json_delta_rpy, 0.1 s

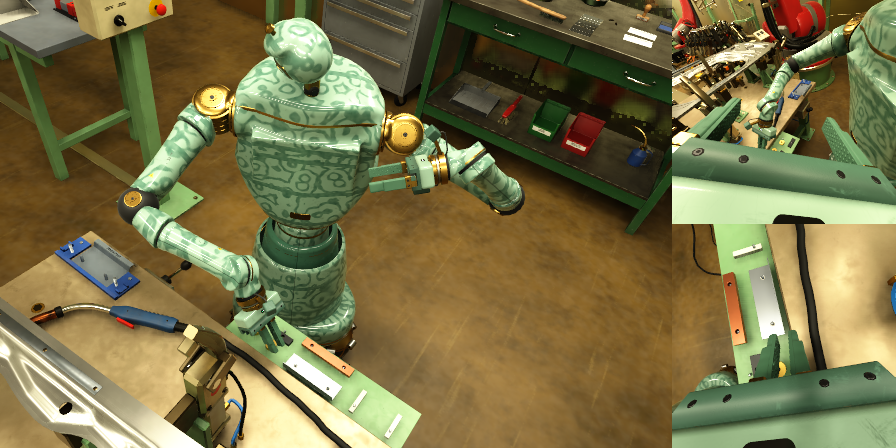R 559 -7 744, 33 48 -81, 84 -54 2, 14. L 363 166 1129, 10 -95 -29, -91 3 -41, 110. Base. Camera 1219 66 1824, -71 3 -70, -7 99 11

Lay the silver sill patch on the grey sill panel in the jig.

{"right": {"position": {"x": 8.9, "y": 18.0, "z": -2.3}, "rotation": {"roll": 1.0, "pitch": -0.5, "yaw": 0.0}}}
